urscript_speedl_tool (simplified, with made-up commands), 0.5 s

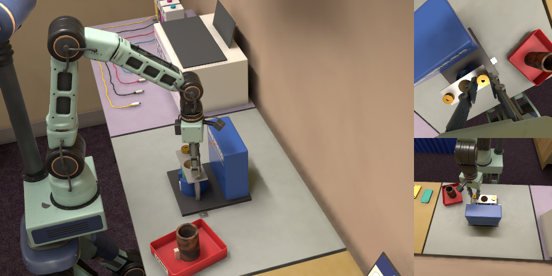R -94 1126 1361, -1 100 0, -3 0 -100, 31. Base. Camera 1279, -3 60 80, 100 5 0

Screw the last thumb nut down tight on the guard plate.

speedl(in_tool([-0.001, -0.001, 0.012, 0.00, 0.00, 0.00]), a=5)
rq_move(255)
set_base([0.000, 0.000, 0.000])
